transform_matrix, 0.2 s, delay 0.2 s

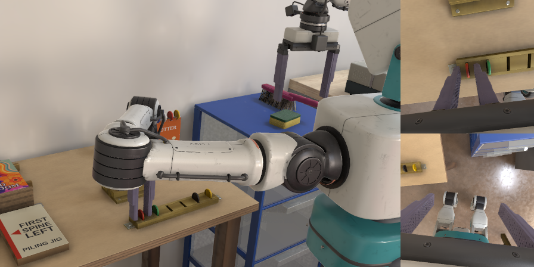R 372 14 295, 0 0 -100, 0 -100 0, 128. L 349 434 32, 0 0 -100, 24 -97 0, 26. Base. Camera -583 712 671, 84 -37 -40, -38 -92 8
right matrix: 1.000 -0.001 0.000 0.372 -0.001 -1.000 0.001 0.014 0.000 -0.001 -1.000 0.295; gripper: 0.128
left matrix: 0.971 0.238 0.001 0.349 0.238 -0.971 0.002 0.434 0.001 -0.001 -1.000 0.032; gripper: 0.026
base: 0.000 0.000 0.000

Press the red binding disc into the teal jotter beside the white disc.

left matrix: 0.971 0.238 0.002 0.349 0.238 -0.971 -0.001 0.434 0.002 0.001 -1.000 0.032; gripper: 0.000
